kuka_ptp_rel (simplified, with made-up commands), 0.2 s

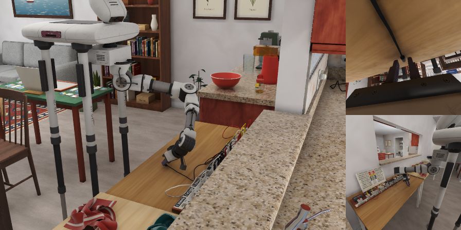R joints -27 82 115 95 -111 -98 -44, 559 -107 744, -65 27 -71, -39 -92 0, 24. Torso joints 640. Base. Camera 1321 -1523 1564, -43 84 -33, 89 45 -1

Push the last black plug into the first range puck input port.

PTP_REL {A1 -0.04, A2 -0.52, A3 0.36, A4 -0.09, A5 0.53, A6 0.34, A7 0.02}
